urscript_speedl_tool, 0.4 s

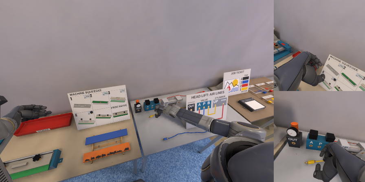R 156 693 490, -37 93 2, 6 0 100, 15, tips 17 26 107, 17 68 108, 6 43 74, -10 40 66, -21 39 60. L -430 379 282, 35 68 65, 88 0 -48, 26, tips 15 -26 125, 21 -67 125, 4 -67 125, -12 -68 122, -28 -70 109. Base. Camera 749, 0 67 75, 100 0 0

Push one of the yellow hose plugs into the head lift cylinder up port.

speedl(in_tool([0.005, 0.006, 0.090, 0.10, 0.01, -0.23]), a=5) # right
rq_move(215) # right
set_thumb([0.000, 0.000, 0.000]) # right
set_index([0.000, 0.000, 0.000]) # right
set_middle([0.000, 0.000, 0.000]) # right
set_ring([0.000, 0.000, 0.000]) # right
set_little([0.000, 0.000, 0.000]) # right
speedl(in_tool([0.000, 0.000, 0.000, 0.00, 0.00, 0.00]), a=5) # left
rq_move(186) # left
set_thumb([0.000, 0.000, 0.000]) # left
set_index([0.000, 0.000, 0.000]) # left
set_middle([0.000, 0.000, 0.000]) # left
set_ring([0.000, 0.000, 0.000]) # left
set_little([0.000, 0.000, 0.000]) # left
set_base([0.000, 0.000, 0.000])
